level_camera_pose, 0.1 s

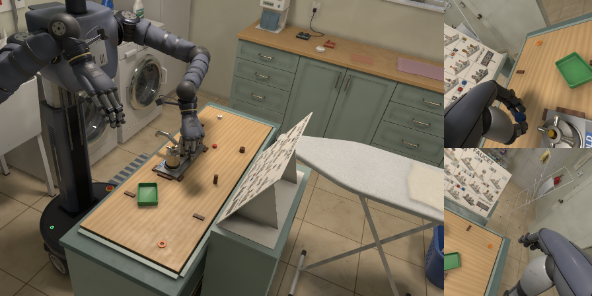R -250 515 827, 0 100 0, 83 0 -55, 96, tips 15 -12 123, 21 106 124, 4 106 125, -13 107 122, -28 104 102. L -32 795 1064, 0 100 0, -35 -1 94, 13, tips 15 -33 124, 23 -61 125, 6 -61 125, -10 -43 56, -22 -42 51. Base. Camera 1774, 7 58 81, 99 -12 0
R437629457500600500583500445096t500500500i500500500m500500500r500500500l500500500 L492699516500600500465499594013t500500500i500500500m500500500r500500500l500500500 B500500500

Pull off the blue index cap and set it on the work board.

L499709512500600500465500594000t500494499i500502499m500504498l501501501
